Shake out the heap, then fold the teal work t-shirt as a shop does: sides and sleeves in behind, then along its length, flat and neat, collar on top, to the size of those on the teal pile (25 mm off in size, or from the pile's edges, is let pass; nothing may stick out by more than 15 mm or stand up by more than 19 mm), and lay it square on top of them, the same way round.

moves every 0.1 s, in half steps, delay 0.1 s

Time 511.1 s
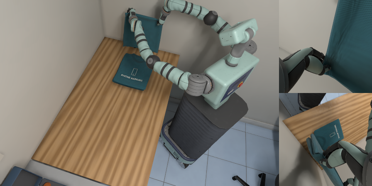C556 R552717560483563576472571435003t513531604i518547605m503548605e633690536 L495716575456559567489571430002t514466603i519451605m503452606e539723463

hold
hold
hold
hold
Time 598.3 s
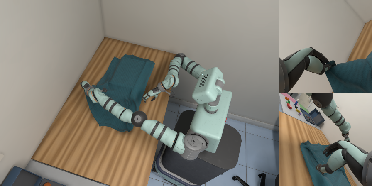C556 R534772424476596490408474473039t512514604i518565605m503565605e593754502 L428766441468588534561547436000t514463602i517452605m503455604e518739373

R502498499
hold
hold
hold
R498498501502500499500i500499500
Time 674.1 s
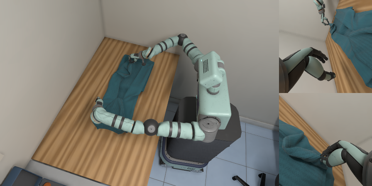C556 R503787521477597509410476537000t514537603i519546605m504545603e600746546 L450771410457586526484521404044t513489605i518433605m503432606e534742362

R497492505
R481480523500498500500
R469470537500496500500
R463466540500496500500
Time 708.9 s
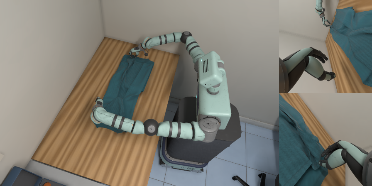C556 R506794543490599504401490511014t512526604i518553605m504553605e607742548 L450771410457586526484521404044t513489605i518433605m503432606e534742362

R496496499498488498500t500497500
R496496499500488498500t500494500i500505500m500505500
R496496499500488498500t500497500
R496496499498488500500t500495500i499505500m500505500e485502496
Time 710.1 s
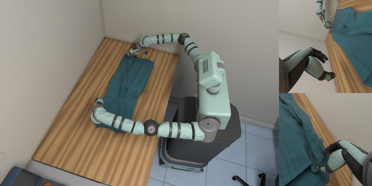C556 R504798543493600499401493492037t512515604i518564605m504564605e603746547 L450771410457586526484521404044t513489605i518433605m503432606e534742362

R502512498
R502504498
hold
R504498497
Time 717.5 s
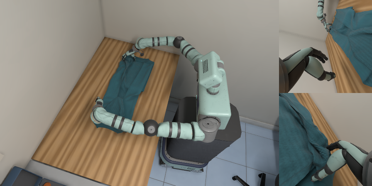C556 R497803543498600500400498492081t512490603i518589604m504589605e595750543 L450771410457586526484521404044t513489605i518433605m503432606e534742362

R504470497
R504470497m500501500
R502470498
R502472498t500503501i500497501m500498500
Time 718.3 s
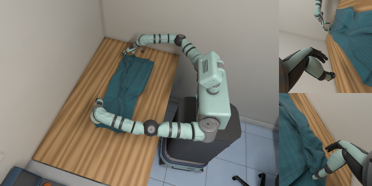C556 R498794543496600500400496493081t512492604i518587605m504587605e597746545 L450771410457586526484521404044t513489605i518433605m503432606e534742362

R512496502501502506500t500503500i500497500m500498500
R512494502501502506500t500502500i500494500m500492500
R512496502501504506500t500501499i500496499m500495500
R512496502499504506500t500502499i500496498m500494499
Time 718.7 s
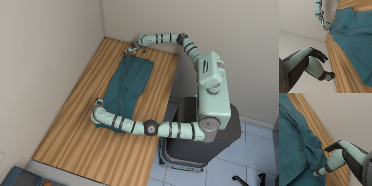C556 R501794544491600500401491496070t513498605i517578607m504583605e602745547 L450771410457586526484521404044t513489605i518433605m503432606e534742362

R513494504499504506500m500495500
R512494502499502506500t500504500i500496499m500495500
R510494503501502506500t500505500m500495500
R510496503501504506500t500506500i500495500m500495500
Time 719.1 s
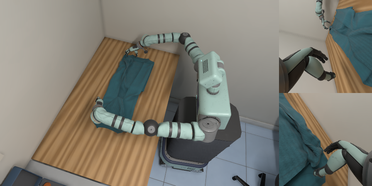C556 R502794545486599500401486498063t513501604i517575605m504577605e605744548 L450771410457586526484521404044t513489605i518433605m503432606e534742362

R512494502499504506500t500505500i500495500m500495500
R512494502499502506500t500505500i500495500m500495500
R512496502501504506500t500505500i500495500m500495500
R512494502501504506500t500504500m500495500
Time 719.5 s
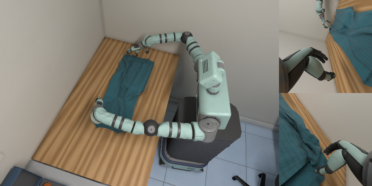C556 R505793546481598500402481501049t513508604i517568605m504571605e609742549 L450771410457586526484521404044t513489605i518433605m503432606e534742362

Rt500504500m500496500
Rt500505500i500497500m500499500
Rt501512499i500492499m500497499
Rt500501500i500499500m500499500
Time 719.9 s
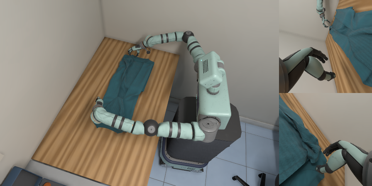C556 R506793547479598500402479502040t513513604i517564605m504567605e610742549 L450771410457586526484521404044t513489605i518433605m503432606e534742362

R500498498500502500500i501503500
R494502499501510504500
R488506498501516506500
R485508496501518506500i500501500
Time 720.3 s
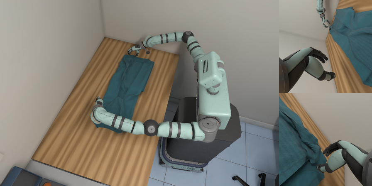C556 R504794547478597502403478507039t513514604i518565605m504566605e609743549 L450771410457586526484521404044t513489605i518433605m503432606e534742362

R483508496501520506500
R483508496501520506500
R486506498503518506500
R490508497503510504500
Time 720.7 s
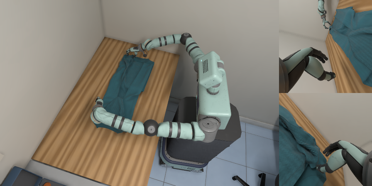C556 R500797547474597505406474521039t513513604i518565605m504566605e606747548 L450771410457586526484521403044t513489605i518433605m503432606e534742362

R493510497
R493510495
R495508495
R497504496
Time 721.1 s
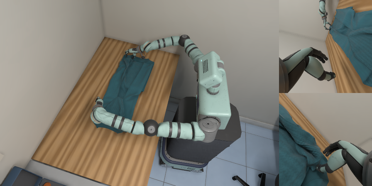C556 R498799547474596507407473524039t513513604i518565605m504566605e604750547 L450771410457586526484521403044t513489605i518433605m503432606e534742362

hold
hold
hold
R502498498
R502500498
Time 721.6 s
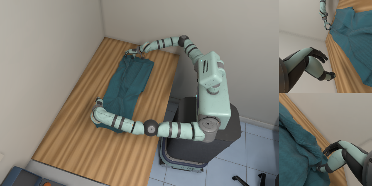C556 R497800547473596507407473524039t513513604i518565605m504566605e604751547 L450771410457586526484521404044t513489605i518433605m503432606e534742362

R502502498
R501502496
R501500496
hold
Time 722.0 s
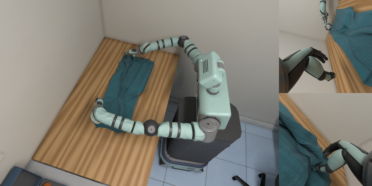C556 R497801546473596507407473524039t512514604i518565605m504566605e604751547 L450771410457586526484521404044t513489605i518433605m503432606e534742362

hold
R504500499
R506500501t501499500
R508500503
R508498503
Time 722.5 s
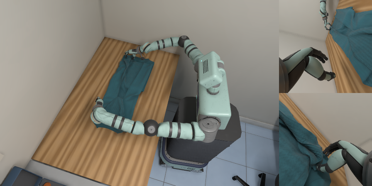C556 R498801547474596507407473524038t513515604i518565605m504566605e604751547 L450771410457586526484521404044t513489605i518433605m503432606e534742362

R510498503
R510498503t499496501
R508498503
R508498503t498495501
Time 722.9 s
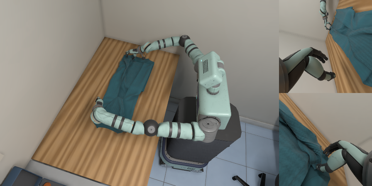C556 R499801548473596507407473524038t514515604i518565605m504566605e606750548 L450771410457586526484521404044t513489605i518433605m503432606e534742362

R510498503t498495500
R511498505
R509498505t498495500
R508500503
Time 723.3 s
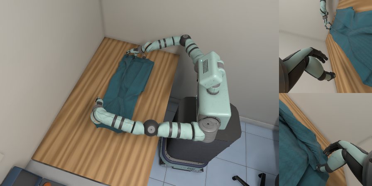C556 R501801549474596507407473524040t514513605i518565605m504566605e607749548 L450771410457586526484521404044t513489605i518433605m503432606e534742362

Rt498496500
Rt497496500
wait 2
R504498501
R505498505
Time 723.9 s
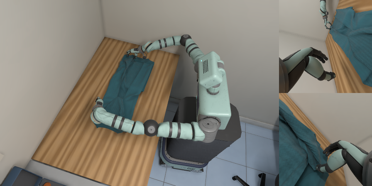C556 R502801549474596507407473524040t513513605i518565605m504566605e608749548 L450771410457586526484521404044t513489605i518433605m503432606e534742362

R505498507500498500500
R505498507
R505498505500498502500
R505498505
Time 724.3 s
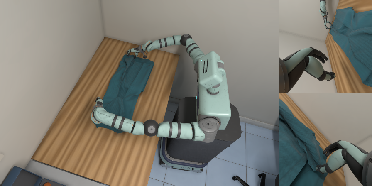C556 R502801551473596506407473523041t513512605i518565605m504566605e608748549 L450771410457586526484521404044t513489605i518433605m503432606e534742362

R505500507500498500500t498498500
R503500508
R503498508502498500500
R505498507t497499500
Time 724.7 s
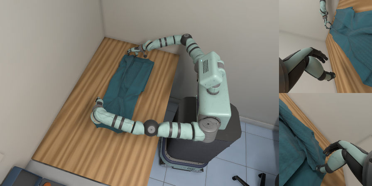C556 R503801553474596506406473521041t513512605i518565605m504566605e609748549 L450771410457586526484521404044t513489605i518433605m503432606e534742362

R505500503500498500500
Rt500501500
R502496498
Rt501501500
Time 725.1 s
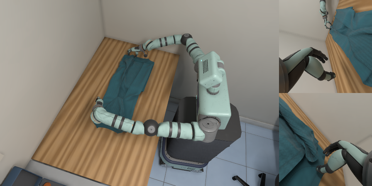C556 R503801554474596506406473521041t511512605i518565605m504566605e609747549 L450771410457586526484521404044t513489605i518433605m503432606e534742362

R501496496500500502500
R501496496t501502500
R502496498
Rt501501500
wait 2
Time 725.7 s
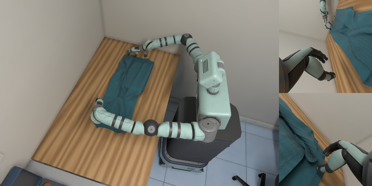C556 R503801554473596506406472521040t512513605i518565605m504566605e609747549 L450771410457586526484521404044t513489605i518433605m503432606e534742362

R502494498
R502482498
R502468498
R504462497
R503464495500498498500t500498500i500502500m500501500
